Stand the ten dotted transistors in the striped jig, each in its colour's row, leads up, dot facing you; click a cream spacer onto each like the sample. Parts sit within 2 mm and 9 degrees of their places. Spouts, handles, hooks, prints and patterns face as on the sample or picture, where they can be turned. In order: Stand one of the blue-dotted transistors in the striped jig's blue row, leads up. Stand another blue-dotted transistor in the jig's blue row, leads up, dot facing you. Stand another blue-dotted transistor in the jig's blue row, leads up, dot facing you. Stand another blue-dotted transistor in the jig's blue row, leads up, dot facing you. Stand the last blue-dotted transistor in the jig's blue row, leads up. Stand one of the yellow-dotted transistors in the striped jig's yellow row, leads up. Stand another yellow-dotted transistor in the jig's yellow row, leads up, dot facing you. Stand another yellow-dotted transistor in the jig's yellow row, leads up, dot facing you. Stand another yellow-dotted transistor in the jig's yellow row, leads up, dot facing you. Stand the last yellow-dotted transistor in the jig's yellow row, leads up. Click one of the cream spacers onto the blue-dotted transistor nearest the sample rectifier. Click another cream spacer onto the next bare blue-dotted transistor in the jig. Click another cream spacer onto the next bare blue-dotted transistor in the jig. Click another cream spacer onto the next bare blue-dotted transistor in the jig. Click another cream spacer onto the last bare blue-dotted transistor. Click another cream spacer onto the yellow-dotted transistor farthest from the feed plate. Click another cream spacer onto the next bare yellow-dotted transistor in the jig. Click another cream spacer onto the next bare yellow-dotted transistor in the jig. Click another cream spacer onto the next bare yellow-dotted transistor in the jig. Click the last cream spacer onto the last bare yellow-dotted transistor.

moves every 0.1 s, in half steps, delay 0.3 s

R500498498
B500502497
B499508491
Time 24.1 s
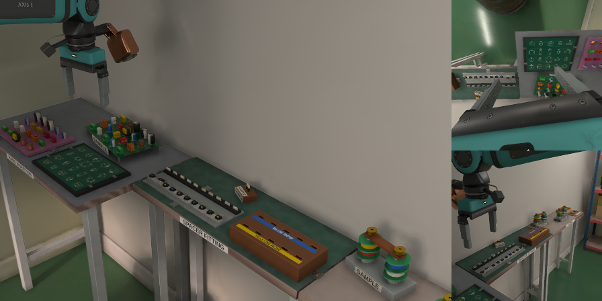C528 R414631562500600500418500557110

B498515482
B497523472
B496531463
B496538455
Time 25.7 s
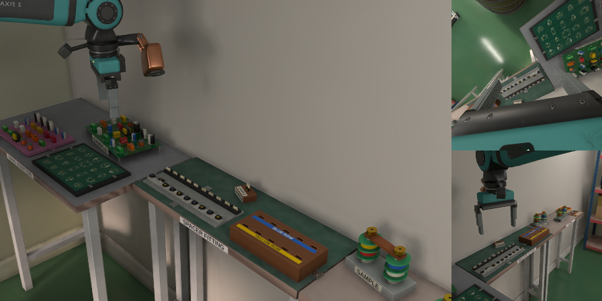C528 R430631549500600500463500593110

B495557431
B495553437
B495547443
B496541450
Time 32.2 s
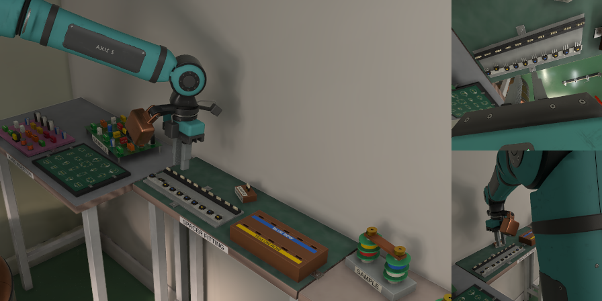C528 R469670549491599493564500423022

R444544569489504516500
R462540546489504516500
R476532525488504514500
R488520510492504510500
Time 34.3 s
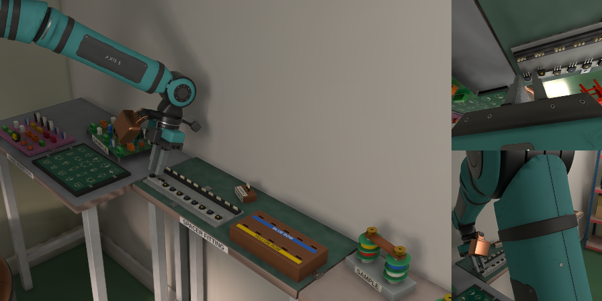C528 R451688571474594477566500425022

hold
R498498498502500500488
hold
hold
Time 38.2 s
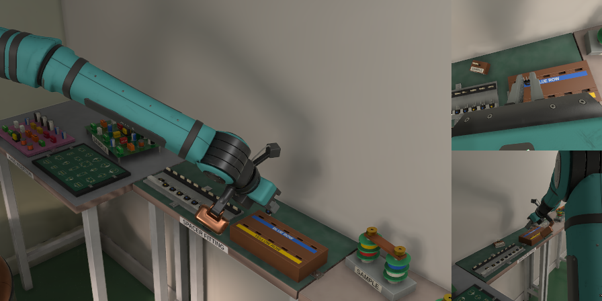C528 R527672504548575546568501427014

R571506434527500469500
R552510452523500471500
R533512470520502476500
R517508485515502483500
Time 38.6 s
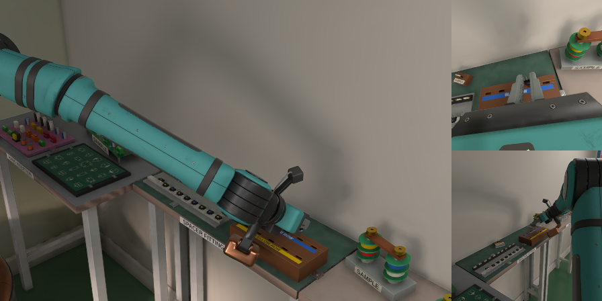C528 R542673491558559556569501428014

hold
hold
hold
hold
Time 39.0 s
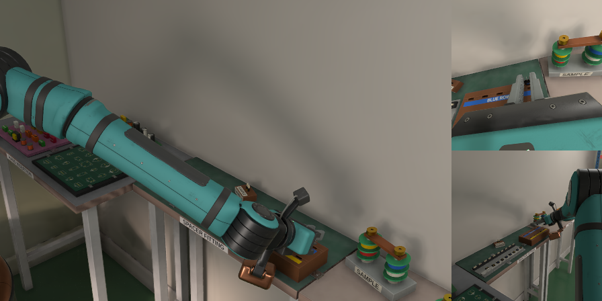C528 R547675485565545561569500427014

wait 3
R497498505
hold
hold
R498496502
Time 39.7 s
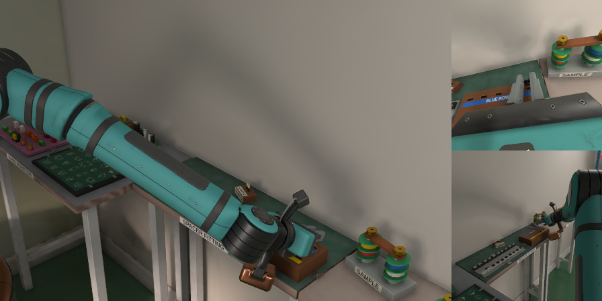C528 R548675485565544562568500427014

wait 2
R498508502498500500500
R498518500496500501500
R498520500
R498516500
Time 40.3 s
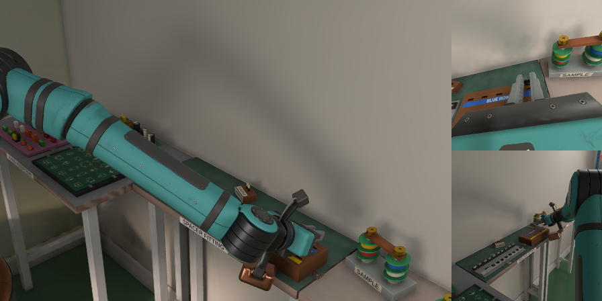C528 R547675486565544562568500427014

R498510502
R498506502
R500506502
R498506502
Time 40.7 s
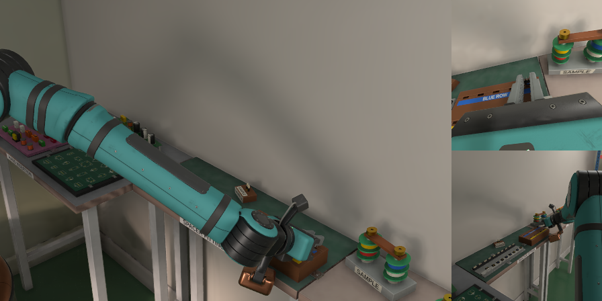C528 R547679485565545561569500427014

R498508502
R498510502
hold
hold
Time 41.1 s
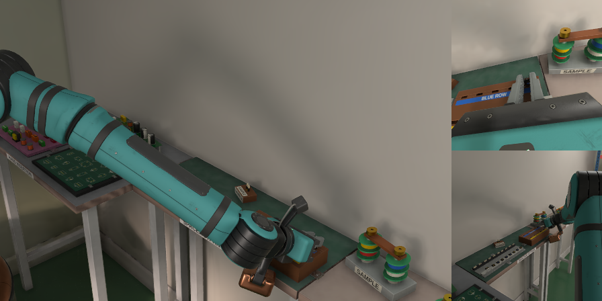C528 R548679486565545561568499427014

hold
R498502502
R498492502
R501478504
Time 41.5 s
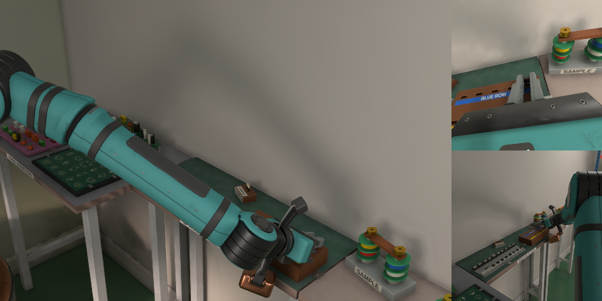C528 R548680486566544561568499427014

R501472504
hold
hold
hold
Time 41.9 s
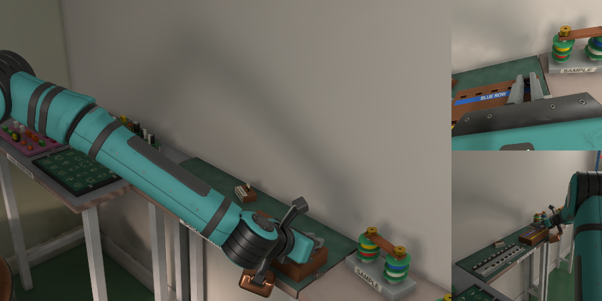C528 R548679486565545561568500427014

hold
R496500499
R493504497502500500500
R496506499
R496506501
R498506502
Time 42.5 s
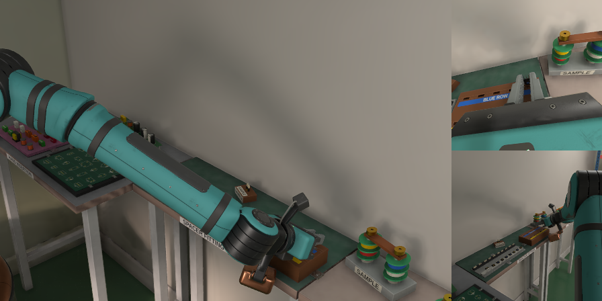C528 R548678486565545561569500427014

R498504500
R498504500
R498504500
hold
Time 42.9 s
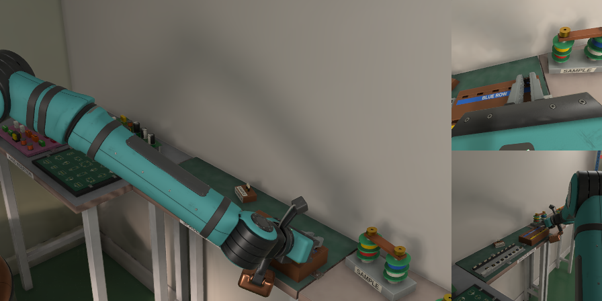C528 R547679485565545561569500427014

hold
hold
R498498502
R500496502
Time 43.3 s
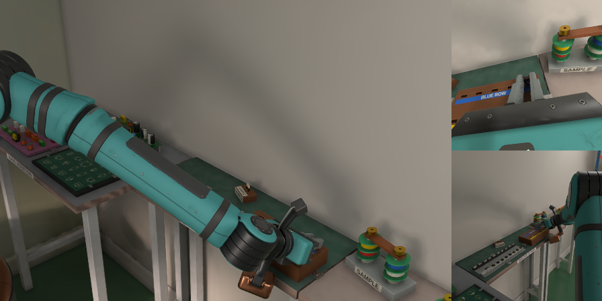C528 R547680485565544561568500427014

hold
hold
R498498502
R498500502
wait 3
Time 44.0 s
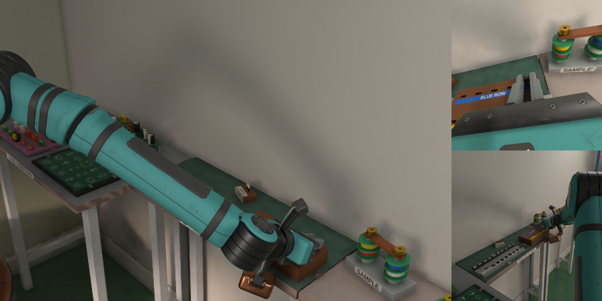C528 R547680485565545561568500427014

R501498504
hold
hold
R498498502
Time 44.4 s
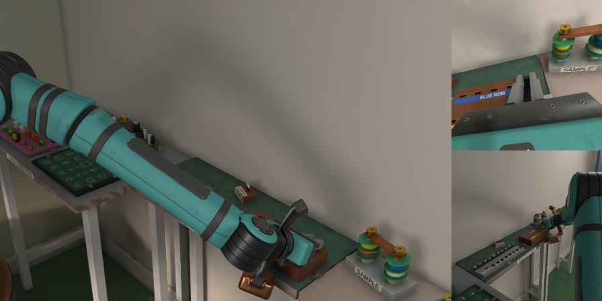C528 R547681485565545561568500427014

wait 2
R498500502
R498500500500500498510
R498500500500500498508
hold
R498498502500500500500
hold
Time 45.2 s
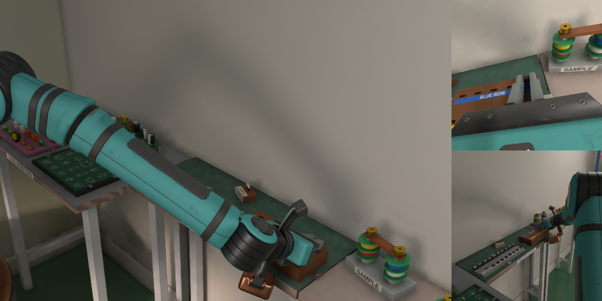C528 R547681485565545561568500427018

hold
R491492496
R483484487
R467470474493498507500
R453456468486498513500
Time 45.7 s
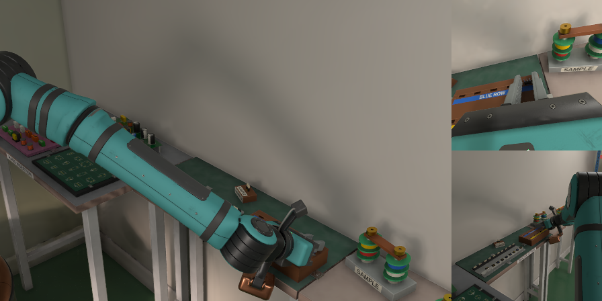C528 R547681485565544561568500427022

R443454490476498523500
R437460520469498530500
R430472552463498533500
R426484564462498536500
